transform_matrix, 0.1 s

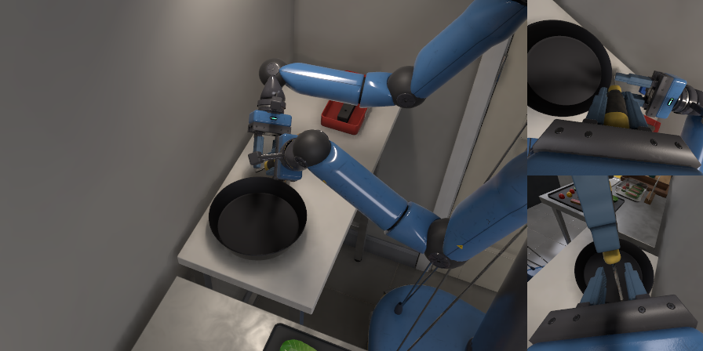R 574 -89 147, -1 83 -56, 92 23 32, 34. L 551 -54 190, 40 -47 -79, 4 -85 52, 30. Camera 429 885 1279, 10 -64 -77, -99 -13 -2
right matrix: -0.390 0.921 -0.012 0.574 0.507 0.226 0.832 -0.089 0.768 0.318 -0.555 0.147; gripper: 0.034
left matrix: 0.917 0.038 0.397 0.551 0.237 -0.853 -0.466 -0.054 0.321 0.521 -0.791 0.190; gripper: 0.030

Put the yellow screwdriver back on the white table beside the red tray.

right matrix: -0.390 0.921 -0.011 0.573 0.507 0.225 0.832 -0.087 0.768 0.319 -0.555 0.146
left matrix: 0.917 0.037 0.398 0.551 0.237 -0.852 -0.466 -0.054 0.322 0.521 -0.790 0.191; gripper: 0.020
